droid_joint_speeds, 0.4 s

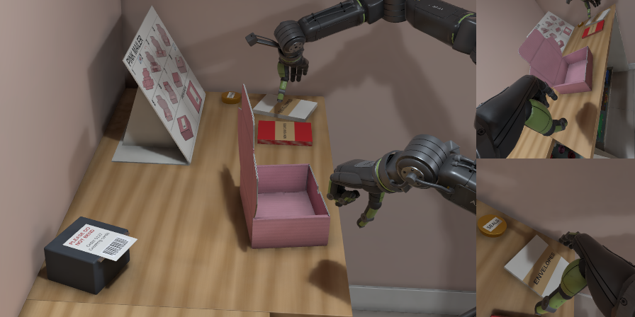R joints 102 62 -118 80 66 -95 125, 471 -545 67, 1 -3 -100, -28 -96 2, 96, tips 17 -24 116, 21 118 117, 4 119 117, -12 119 114, -29 117 92. L joints 66 73 -55 111 107 -57 -25, 458 240 176, 12 -18 -98, -54 82 -22, 26, tips 15 -18 125, 15 -75 125, 6 -43 74, -10 -40 66, -21 -39 59. Torso joints 352. Base. Camera 748 1318 872, -7 -87 -48, -100 7 3

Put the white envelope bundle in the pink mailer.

[-0.20, -0.14, 0.04, -0.38, 0.15, 0.03, 0.11, 0.00, -0.008, 0.001, 0.001, 0.000, 0.002, 0.000, 0.000, 0.003, -0.002, 0.000, 0.006, -0.006, 0.003, -0.002, 0.002, 0.00, 0.00, 0.00, 0.00, 0.00, 0.00, 0.00, 0.72, 0.000, 0.000, 0.000, 0.000, 0.000, 0.000, 0.000, 0.000, 0.000, 0.000, 0.000, 0.000, 0.000, 0.000, 0.000, 0.000, 0.000, 0.000, 0.000]
